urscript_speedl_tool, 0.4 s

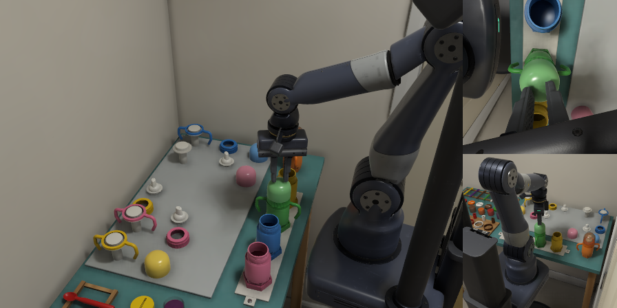R 107 716 916, -1 100 0, -100 -1 -4, 18. Base. Camera 883, -1 58 82, 100 1 0

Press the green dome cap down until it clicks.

speedl(in_tool([0.001, -0.003, 0.040, 0.00, -0.01, 0.00]), a=5)
rq_move(213)
set_base([0.000, 0.000, 0.000])
